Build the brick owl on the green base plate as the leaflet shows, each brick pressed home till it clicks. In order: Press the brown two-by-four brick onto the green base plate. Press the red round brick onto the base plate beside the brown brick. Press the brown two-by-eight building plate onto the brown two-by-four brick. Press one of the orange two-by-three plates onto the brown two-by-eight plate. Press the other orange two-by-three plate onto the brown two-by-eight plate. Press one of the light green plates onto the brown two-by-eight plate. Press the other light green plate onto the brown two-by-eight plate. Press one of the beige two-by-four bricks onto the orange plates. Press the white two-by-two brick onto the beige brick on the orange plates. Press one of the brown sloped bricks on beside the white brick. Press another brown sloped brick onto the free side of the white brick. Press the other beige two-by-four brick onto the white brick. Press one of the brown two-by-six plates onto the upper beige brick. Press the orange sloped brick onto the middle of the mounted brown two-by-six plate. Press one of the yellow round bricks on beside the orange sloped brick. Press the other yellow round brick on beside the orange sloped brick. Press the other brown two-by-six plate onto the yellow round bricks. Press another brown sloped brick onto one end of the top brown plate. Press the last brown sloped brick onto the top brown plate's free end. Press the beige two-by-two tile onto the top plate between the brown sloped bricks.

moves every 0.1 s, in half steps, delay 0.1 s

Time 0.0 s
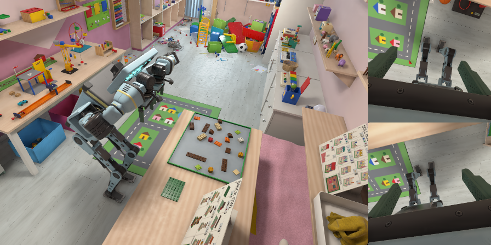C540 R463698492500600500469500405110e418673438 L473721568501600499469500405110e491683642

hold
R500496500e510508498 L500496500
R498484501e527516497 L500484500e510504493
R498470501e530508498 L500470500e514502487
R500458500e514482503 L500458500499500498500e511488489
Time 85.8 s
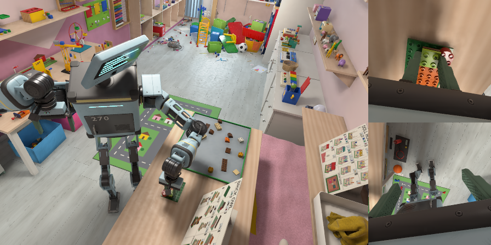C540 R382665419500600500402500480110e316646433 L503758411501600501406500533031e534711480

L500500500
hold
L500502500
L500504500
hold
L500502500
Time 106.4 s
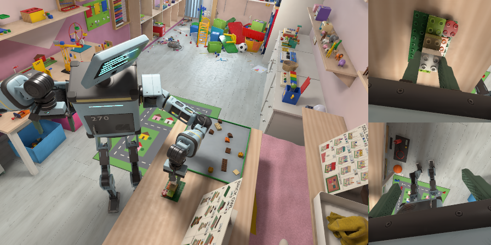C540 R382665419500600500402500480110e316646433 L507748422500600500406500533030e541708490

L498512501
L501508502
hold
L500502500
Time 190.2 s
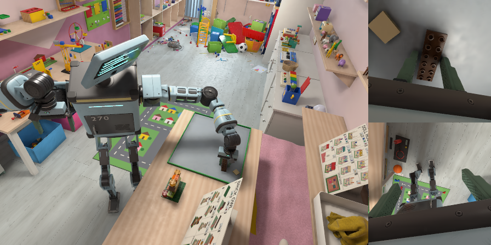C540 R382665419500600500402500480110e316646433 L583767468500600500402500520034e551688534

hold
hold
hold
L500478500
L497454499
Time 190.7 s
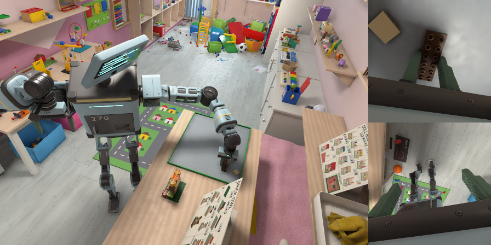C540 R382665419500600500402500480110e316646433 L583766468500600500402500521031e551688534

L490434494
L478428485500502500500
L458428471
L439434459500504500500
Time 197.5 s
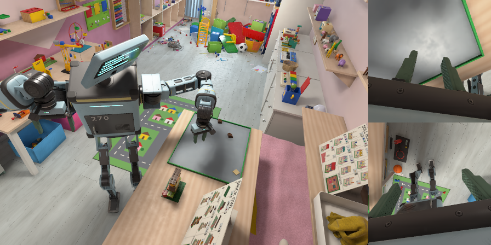C540 R382665419500600500402500480110e316646433 L542734485500600500411500455044e542674563

L550516594500462500500e446480571
L550516594502462499500e448486561
L550516594502464499500e450488553
L550516594500464500500e453490546
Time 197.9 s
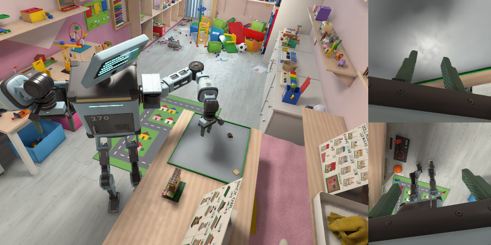C540 R382665419500600500402500480110e316646433 L553738506500600500427500432044e531669578

L550514594500464500500e457492541
L550516594502464499500e464496533
L550518594502466499500e467500526
L550516594502466499500e471502522
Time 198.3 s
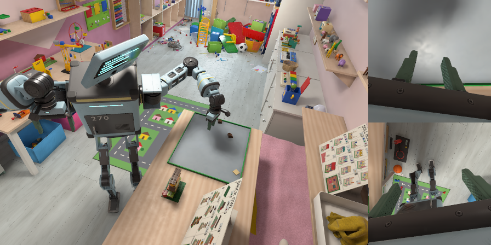C540 R382665419500600500402500480110e316646433 L564741526499600500448500415044e522667587

L550516594500466500500e478506518
L551516595499468498500e483508515
L550516594502468499500e490510511
L550516594502470499500
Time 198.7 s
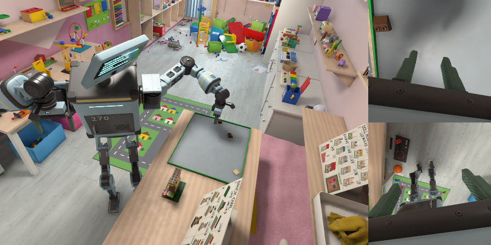C540 R382665419500600500402500480110e316646433 L575745547500600499471499404044e516668592

L549520587502472499500
L544528583502474499500
L531532556502482499500
L517530529502490499500
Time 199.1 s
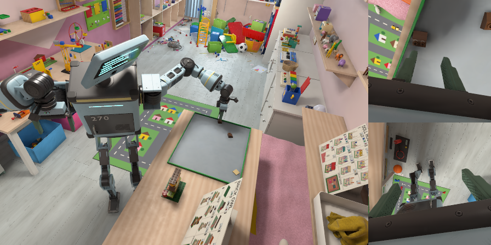C540 R382665419500600500402500480110e316646433 L586749566499600500492500400044e517672592

L506520510
hold
L500500500500500500500
hold
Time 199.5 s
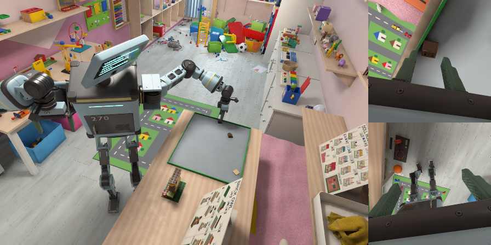C540 R382665419500600500402500480110e316646433 L588754570500600500497500400044e518674591

hold
L499518498
L497536499
L500538500499498498500
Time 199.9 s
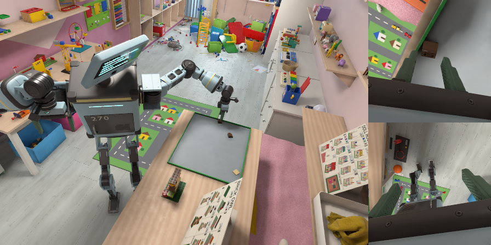C540 R382665419500600500402500480110e316646433 L588755570499600500497500400044e519675591

L500532500
L500524500500500500500
L500516500
L500510500
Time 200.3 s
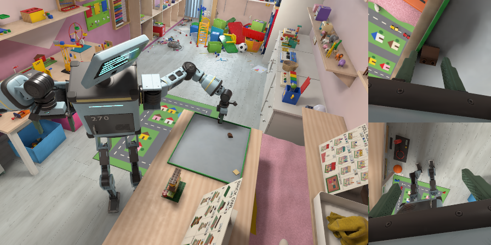C540 R382665419500600500402500480110e316646433 L588762570500600500498500400044e520678591

L500506500
hold
hold
L500500500500500500460
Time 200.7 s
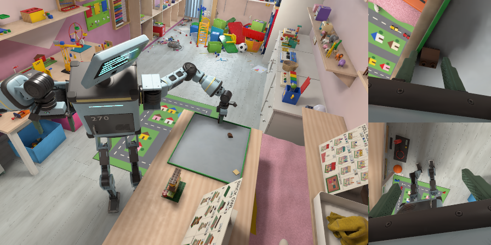C540 R382665419500600500402500480110e316646433 L588764570500600500497500400044e520679591

L500500500500500500460
L500500500500500500463
hold
hold
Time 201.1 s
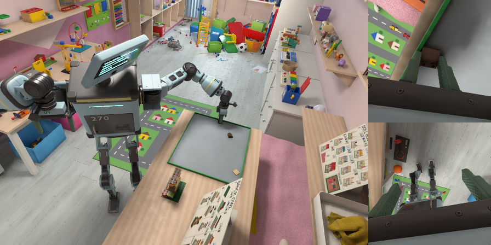C540 R382665419500600500402500480110e316646433 L588764570500600500497500400030e520679591

hold
L500474500
L499450498500502500500
L492438486500508500500e484474509
L482438469500516500500e483474507
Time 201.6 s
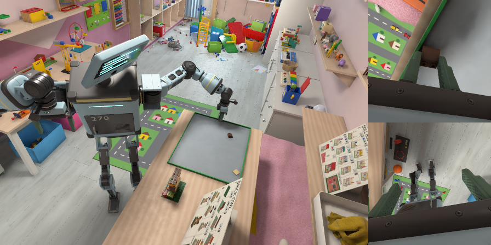C540 R382665419500600500402500480110e316646433 L588757569500600500496500400030e519676591

L468446442500522500500e485474506
L455460420501528502500e491472501
L450470406498532501500
L448478403498534501500
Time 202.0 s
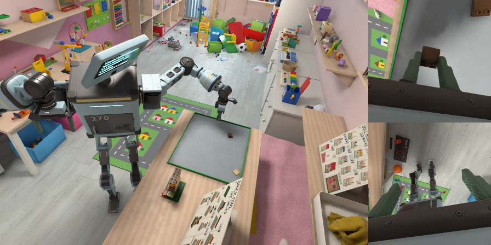C540 R382665419500600500402500480110e316646433 L580746556500600501478501402030e516670593

L447480401498536501500
L446480400499536503500
L447480401499538503500e524498481
L447480401498538501500e529504478
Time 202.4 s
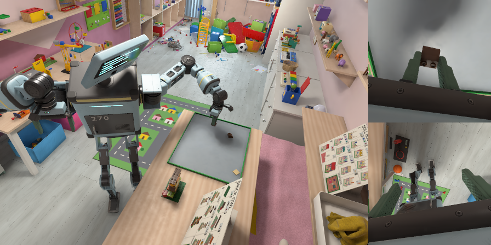C540 R382665419500600500402500480110e316646433 L568741535500600500453500412030e518666590

L448480403500538500500e535504473
L448480403500538500500
L449482405499540503500
L450480406499540503500
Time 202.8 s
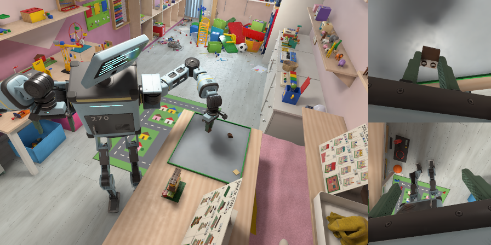C540 R382665419500600500402500480110e316646433 L557737514500600500430500429030e525667584

L450480406500538500500
L451482408500538500500e554526438
L449482405498540501500
L449480405498538501500
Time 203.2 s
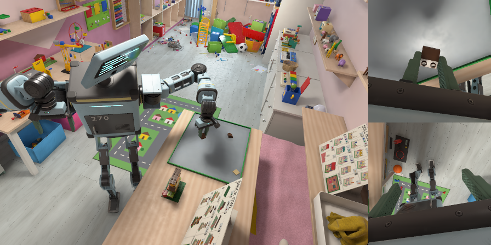C540 R382665419500600500402500480110e316646433 L545733493500600500412500453030e536670571

L449480405500538500500
L448480403500538500500
L448480403500538500500
L447482401498538501500
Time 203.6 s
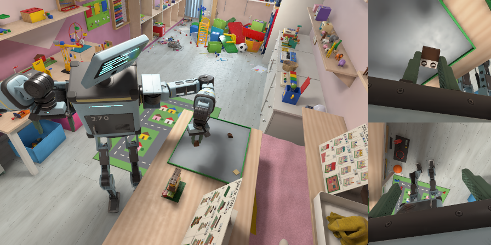C540 R382665419500600500402500480110e316646433 L534728473500600500402500480030e547677551

L450484402498538501500
L449486400500536500500
L447488401500534500500e497536372
L446494400500534500500e486528374
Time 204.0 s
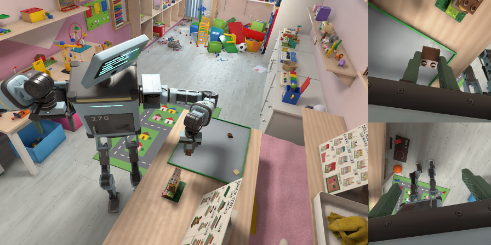C540 R382665419500600500402500480110e316646433 L522725451500600501400500507030e552687524

L448500403499530498500
L452510414499526498500
L466518439498520501500
L483528471498512501500
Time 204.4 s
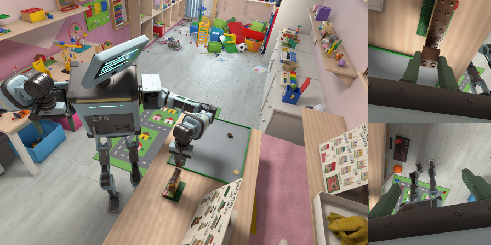C540 R382665419500600500402500480110e316646433 L511725432500600501404500529030e547693498

L494520490
L499508498
L500502500500500500500
L500500500
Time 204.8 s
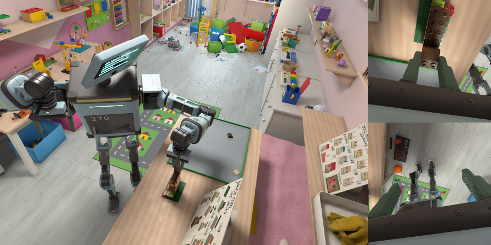C540 R382665419500600500402500480110e316646433 L510729430500600500405500532030e545695495

L500500500
L500506500
L500512500502500499500
L502512499
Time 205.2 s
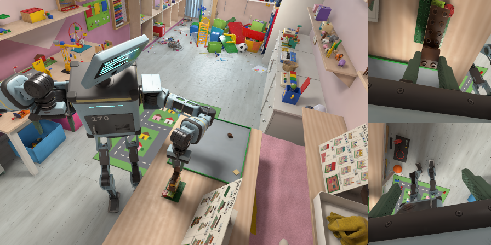C540 R382665419500600500402500480110e316646433 L510730430500600500405500532030e545695495

L500508500
hold
hold
hold
hold
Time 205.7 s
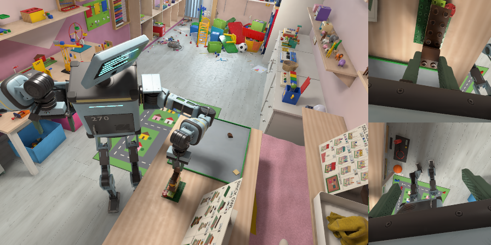C540 R382665419500600500402500480110e316646433 L510731430501600501405500532030e545695495

L501500502
hold
L500502500
hold
L500502500
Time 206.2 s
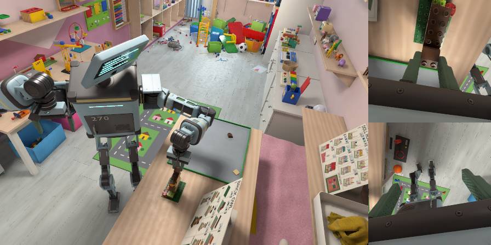C540 R382665419500600500402500480110e316646433 L510731430500600501405500532030e545695495

L501502497
hold
L499508498
L498516501
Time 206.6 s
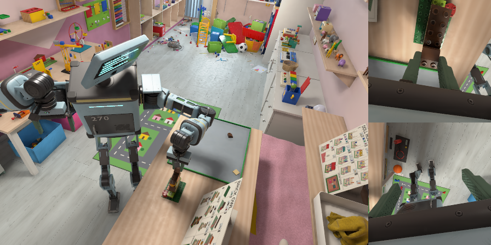C540 R382665419500600500402500480110e316646433 L510731429501600501405500532030e545696495

L498520501
L498522501
hold
L500520500
hold
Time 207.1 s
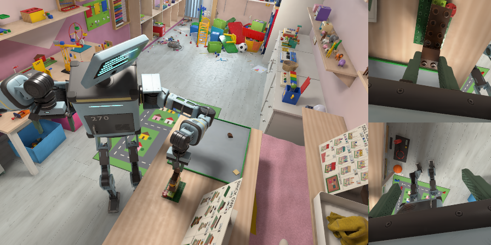C540 R382665419500600500402500480110e316646433 L510732429501600500405501532030e545696495

hold
L500510500
L500502500501500502513
L500500500
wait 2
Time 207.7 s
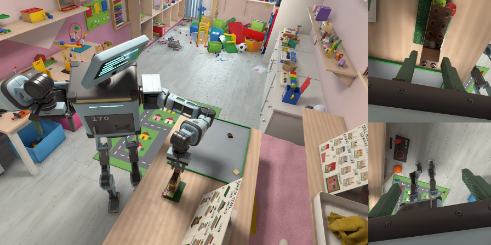C540 R382665419500600500402500480110e316646433 L510733429500600501405500532043e545696495

L500494500
L500478500500502500500
L504458502
L516452519500506500500
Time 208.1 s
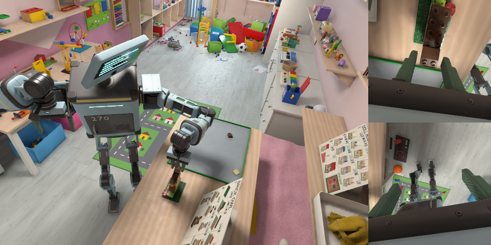C540 R382665419500600500402500480110e316646433 L510730429500600501405500533043e545695495

L531458537500512500500
L551476560501518502500
L567496574501520502500
L574508582500522500500
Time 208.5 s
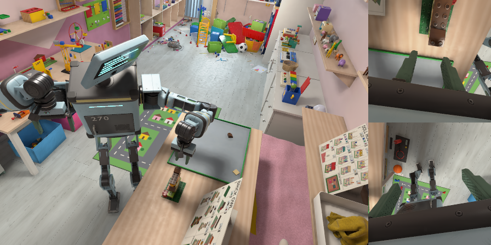C540 R382665419500600500402500480110e316646433 L517722437500600501409500540043e548692503

L573512585500524500500
L571516586500524500500
L573520585500526500500
L572522583500526500500
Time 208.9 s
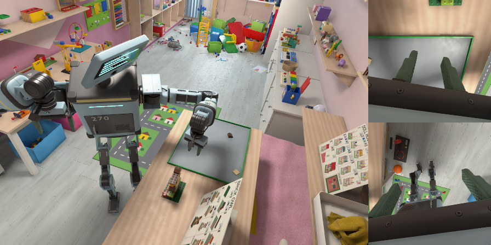C540 R382665419500600500402500480110e316646433 L533724455500600500417500555043e552686528

L572524583500528500500
L572524583501528502500e475466591
L572526583501528502500e471474582
L571526581500528500500
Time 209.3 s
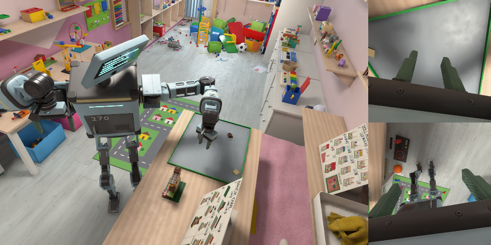C540 R382665419500600500402500480110e316646433 L548729473500600500430500571043e548677549

L571528581500528500500
L571524581500528500500
L572526583500528500500
L572526583500528500500e477494539
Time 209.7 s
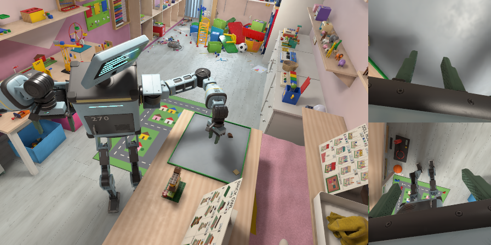C540 R382665419500600500402500480110e316646433 L564735490500600500446500584043e541672563

L572526583499528498500e480500533
L571526581499526498500e485500525
L571526581502526499500e490502518
L571524581502526499500
